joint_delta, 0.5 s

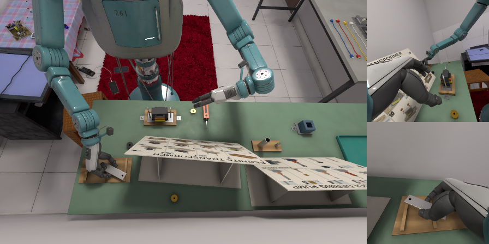R joints 44 19 -49 67 11 -44 87, 642 -141 824, 27 46 -85, 86 -51 0, 14, tips 15 26 125, 15 67 126, 6 44 74. L joints 29 41 -11 85 104 -87 -44, 437 243 970, -25 -50 -83, -47 81 -34, 72, tips 15 -3 125, 23 -90 126, 6 -90 126. Torso joints 349. Base. Camera 794 88 1558, -42 10 -90, 11 99 6

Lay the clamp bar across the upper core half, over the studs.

R509511484515509490513486t501514496i502485496m500500495 L500500500500500500500501t500500500i500500500m500500500 B500500500
